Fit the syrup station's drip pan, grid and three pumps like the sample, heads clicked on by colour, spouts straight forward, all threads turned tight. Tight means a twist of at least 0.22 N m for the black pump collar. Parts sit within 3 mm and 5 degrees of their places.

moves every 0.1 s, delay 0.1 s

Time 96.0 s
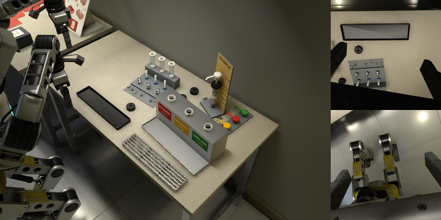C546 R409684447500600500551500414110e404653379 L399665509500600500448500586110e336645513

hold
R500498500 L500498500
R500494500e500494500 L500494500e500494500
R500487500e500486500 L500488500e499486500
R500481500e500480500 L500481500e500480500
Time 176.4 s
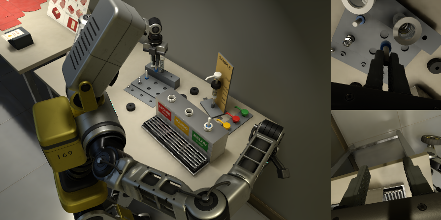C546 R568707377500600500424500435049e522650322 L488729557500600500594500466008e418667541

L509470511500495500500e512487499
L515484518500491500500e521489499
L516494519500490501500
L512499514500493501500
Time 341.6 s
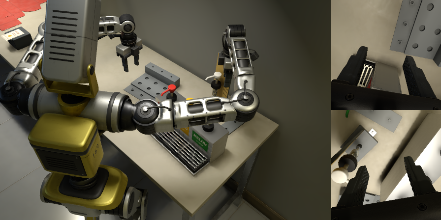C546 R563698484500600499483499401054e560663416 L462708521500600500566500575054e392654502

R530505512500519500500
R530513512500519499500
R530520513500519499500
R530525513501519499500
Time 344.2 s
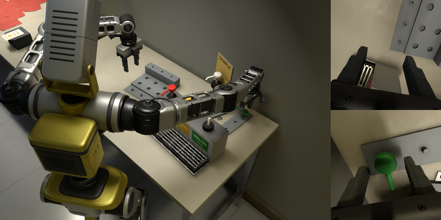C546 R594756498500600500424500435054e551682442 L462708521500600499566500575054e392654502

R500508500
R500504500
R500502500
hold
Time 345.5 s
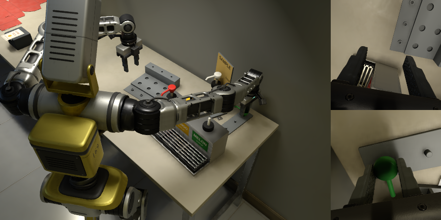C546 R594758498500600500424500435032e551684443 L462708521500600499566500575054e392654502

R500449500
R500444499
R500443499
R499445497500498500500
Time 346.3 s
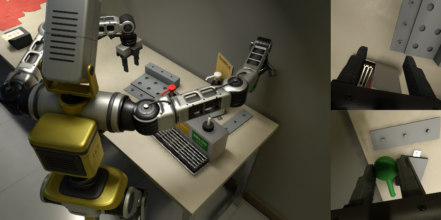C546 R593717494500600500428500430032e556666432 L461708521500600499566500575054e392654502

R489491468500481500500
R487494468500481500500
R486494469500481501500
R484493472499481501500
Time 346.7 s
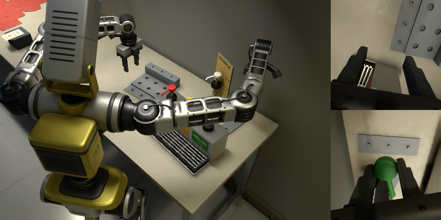C546 R588712481501600500449500414032e560666415 L462708521500600499566500575054e392654502

R483493473499480500500
R482493475500480500500
R481493475500481501500
R479493477500481501500
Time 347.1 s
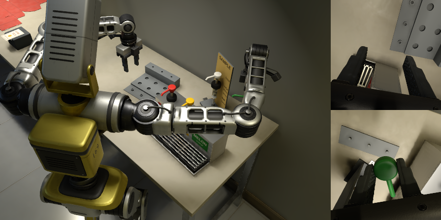C546 R581709469501600500477500403032e560669402 L462708521500600499566500575054e392654502

R478493478499481500500
R476493480499481500500
R475494482500481501500
R474494483500481501500e495507485
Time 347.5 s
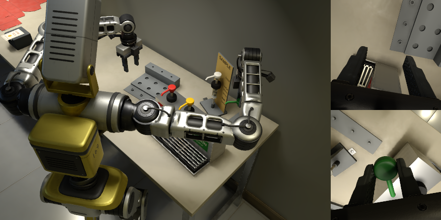C546 R571706460501600500505500400032e558671392 L462708521500600499566500575054e392654502

R473493484500481500500e495510487
R471493485499480500500e497506489
R469493487499480501500e497503492
R468494489499481501500e498502493
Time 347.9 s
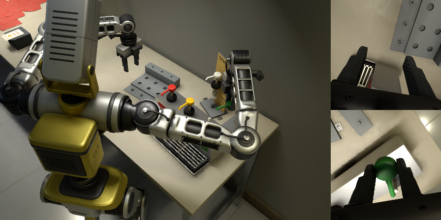C546 R560703453501600500533500406032e556674386 L462708521500600499566500575054e392654502

R469493490500482500500e498499494
R472494491500484500500e498496494
R477495493500487501500e499495496
R484497496500491501500e499496498
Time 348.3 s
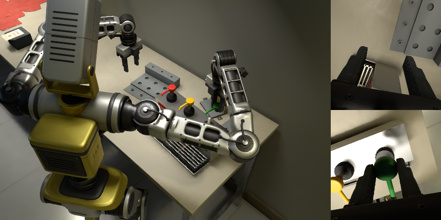C546 R547700449501600500557499418032e555674383 L462708521500600499566500575054e392654502

R490499498500494501500e500497498
R495499499
hold
hold
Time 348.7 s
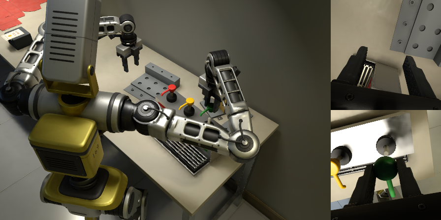C546 R542699447500600500565500424032e555672382 L462708521500600499566500575054e392654502

hold
R500508500
R500517499
R500523499
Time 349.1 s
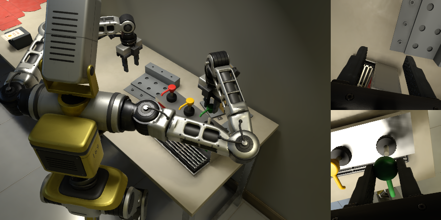C546 R542702447500600500565500424032e555672382 L462708521500600499566500575054e392654502

R500523499
R500518500500500499500
R500511500
R500505500
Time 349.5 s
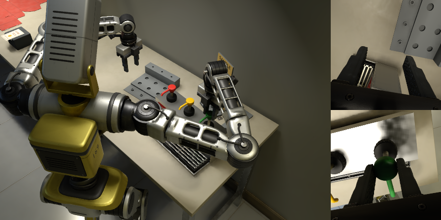C546 R542710447501600500565500424032e553673378 L462708521500600499566500575054e392654502

hold
hold
R500509500
R500515500
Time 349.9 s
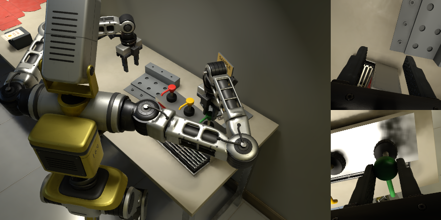C546 R542710447501600500565500424032e553672378 L461708521500600500566500575054e392654502

R500517500
R500519500499500501500
R501517500
R501514499
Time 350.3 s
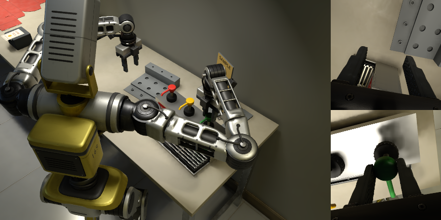C546 R542713447501600501564500423032e553672377 L461708520500600500566500575054e392654502

R501506499
R501499499
R500498499e500502503
Re501503502
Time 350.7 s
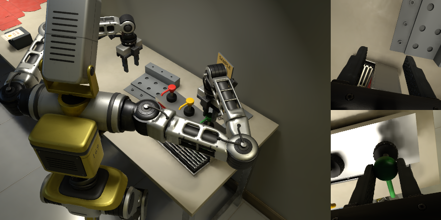C546 R542712447500600500564500424032e553672377 L462709521500600499566500575054e392654502

R500498500
hold
R500499500
hold
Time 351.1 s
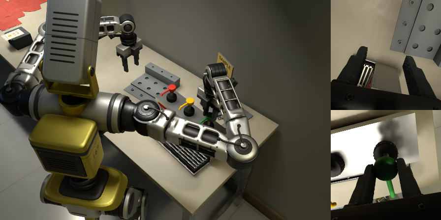C546 R542712447500600500564500424032e553673378 L462708521500600499566500575054e392654502

R500500500500500500518
hold
hold
hold
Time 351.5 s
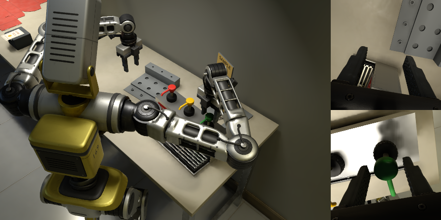C546 R542712447500600500564500424050e553673378 L462708521500600499566500575054e392654502

R500499500
R501491501
R502482505
R508477515
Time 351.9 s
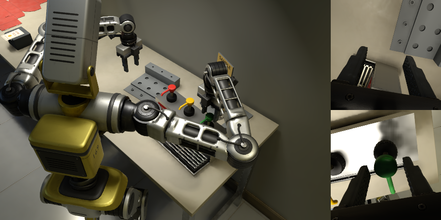C546 R542709447500600500564500424050e553673378 L462708521500600499566500575054e392654502

R515478527
R520489537
R523500543
R524505545
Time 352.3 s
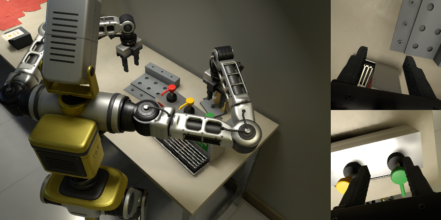C546 R549703460500600500564500424050e558671390 L462708521500600500566500575054e392654502

R524506543e505493538
R521505537e502494532
R517504530e500495526
R511503521
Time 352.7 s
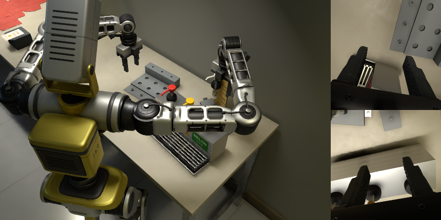C546 R558704477500600499564500423050e560668406 L462708521500600500566500575054e392654502

R507502513
hold
hold
R500500500
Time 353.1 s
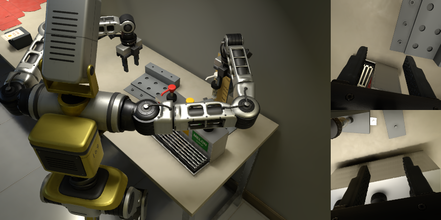C546 R560705481500600500564500424050e560667411 L462708521500600499566500575054e392654502

hold
B499500500
B491500500
B476500500
B460500500
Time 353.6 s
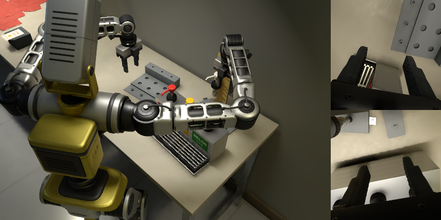C546 R560705480500600500564499424050e560667410 L461709519500600499566501575054e392654501

B449500500
B446500500
B450500500
B461500500
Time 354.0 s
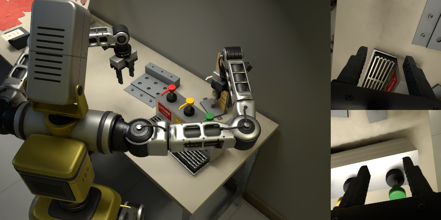C546 R556705458500600500564500423050e556667391 L457708497500600500566500575054e388654482

B476500500
hold
hold
hold
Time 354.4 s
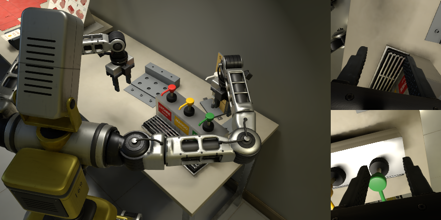C546 R554705449500600500564500423050e554668379 L455708489500600500566500575054e385654470

hold
hold
hold
hold
R490500500501500498460
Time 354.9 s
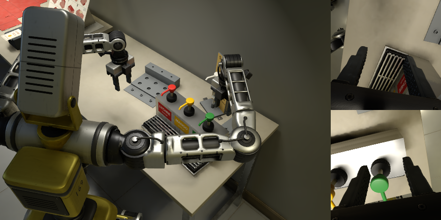C546 R554705450500600500564500423050e554667380 L455708489500600499566500575054e386654471

R479500501503500496460
R466501502505500494460
R457502502507500493486
R452502502508500492500
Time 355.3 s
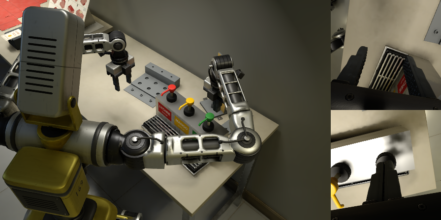C546 R546705450506600504564499423000e554668379 L455708489500600499566500575054e386654471

R450501502508500491500
R450501502507500491500
R452503502507500492500
R460508502506500494500
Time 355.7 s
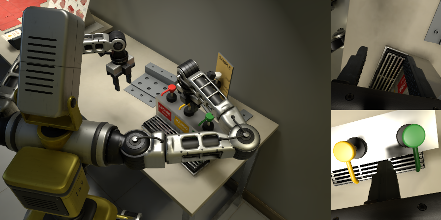C546 R525706451519597515564499424000e554667384 L455708489500600499566500575054e386654471

R469515501505500495500e496497523
R479529501503500497500
R487542501502500498500
R491550500501500499500
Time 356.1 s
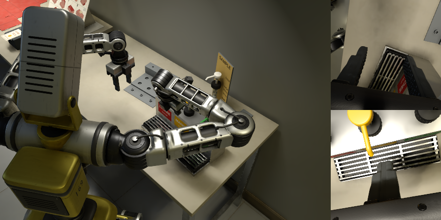C546 R511713452527594522564500424000e552667394 L455708489500600500566500575054e386654471

R492551500501500499500
R492550500501499499500
R493549501501499499500
R494542501
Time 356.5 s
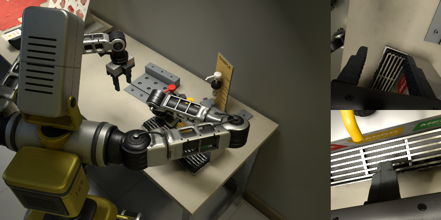C546 R508734452529593524565499424000e551675398 L455708489500600500566500575054e386654471

R495533500501500500500
R496522500
R498514500501500499500
R499506500
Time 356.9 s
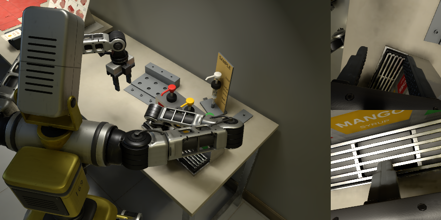C546 R505749452529592525565500424000e549681402 L455708489500600500566500575054e386654471

hold
hold
R500504498
R500508497500500501500
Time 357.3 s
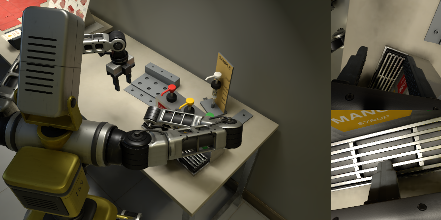C546 R505751452530592525565500424000e549682403 L455708489500600499566500575054e386654471

R501510497
R501508499
R499505500
R498503500
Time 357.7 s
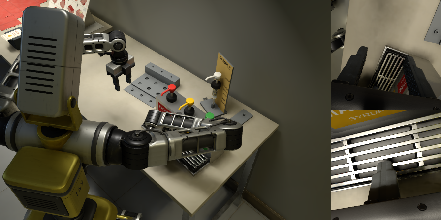C546 R505754451529592525565500424000e549683402 L455708489500600499566500575054e386654471

R498501499
R498501498
R498500498
R498500498
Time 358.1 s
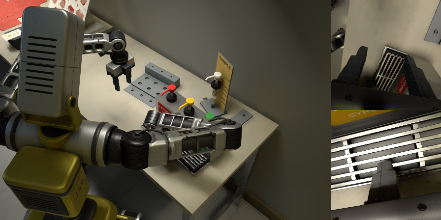C546 R505755451529592525565500424000e549684402 L455708489500600499566500575054e386654471

hold
hold
R500498500e500496502
R501495501
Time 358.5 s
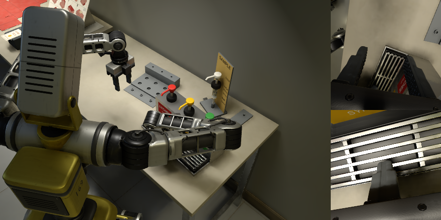C546 R504755450529592525565500424000e549684402 L455708489500600499566500575054e386654471

R501490501
R501488500
R501492500
R501497500
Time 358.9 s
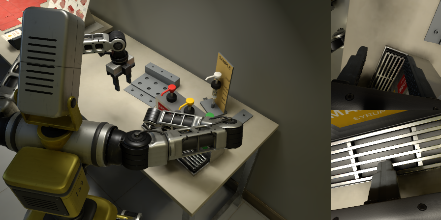C546 R505751450529592525565501424000e549682402 L455708489500600499566500575054e386654471

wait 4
R500500501
hold
R500500501
hold
hold
R499505500
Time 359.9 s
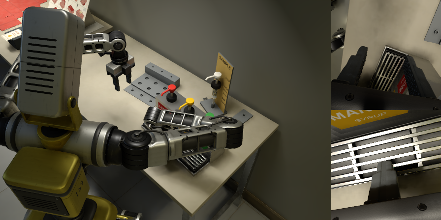C546 R505750451529592525565500424000e549681402 L455708489500600499566500575054e386654471

R499510499
R499512499
R499509499
R499505500
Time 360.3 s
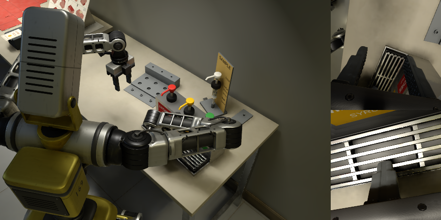C546 R504754451529592525565500424000e549683403 L455708489500600499566500575054e386654471

hold
R501501501
hold
R502501501
R502501502
hold
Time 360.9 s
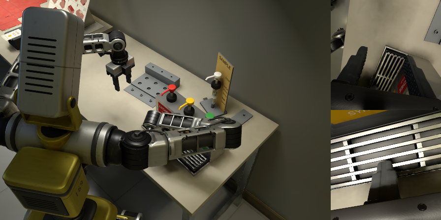C546 R504755451529592525565500424000e549683403 L455708489500600500566500575054e386654471

R501500501
R501497501
R501494501
R500490500
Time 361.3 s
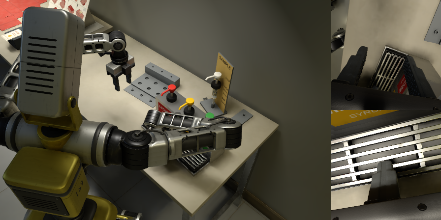C546 R505754451529592525565500424000e549683403 L455708489500600499566500575054e386654471

R500489499
R500492499
hold
hold
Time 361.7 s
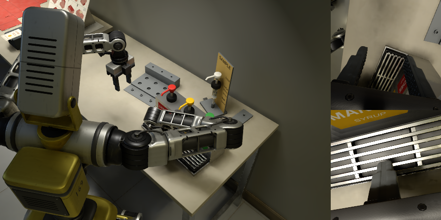C546 R505750451529592525565500424000e549682402 L455708489500600499566500575054e386654471

hold
R494495500498500502540
R488488499495500505540
R480480498492500509538
R475475497490500511500
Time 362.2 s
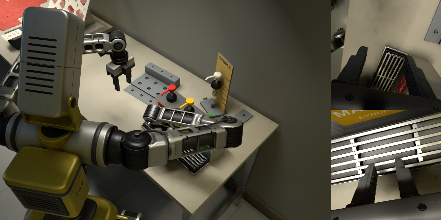C546 R502748451526594522565500424040e549681403 L455708489500600499566500575054e386654471

R473472497490500512500
R473472497490500512500
R476475497491500511500
R481480497492500509500
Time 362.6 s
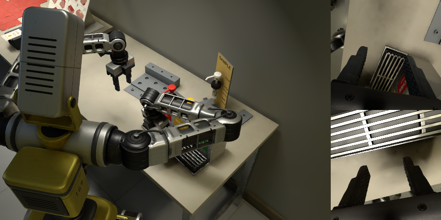C546 R491737449510599509565500424050e548677407 L455708489500600499566500575054e386654471

R488487498495500506500
R493493499497500504500
R496497500
hold
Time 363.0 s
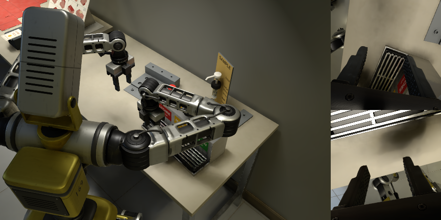C546 R486730448500600500565500424050e547675410 L455708489500600499566500575054e386654471

hold
hold
hold
hold
